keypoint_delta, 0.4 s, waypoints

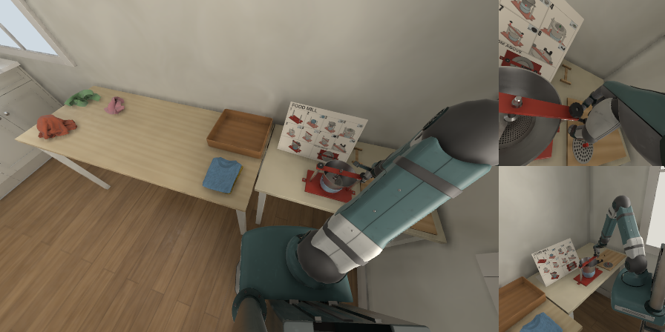R 546 686 386, 0 100 0, 75 0 66, 19, tips 15 25 124, 15 75 125, 7 43 73. Base. Head 2 56. Camera 863, 0 83 55, 100 0 0

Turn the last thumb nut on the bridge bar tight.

R516501522512500510488500490t501509498i501485497m500500494 B500500499 E500500
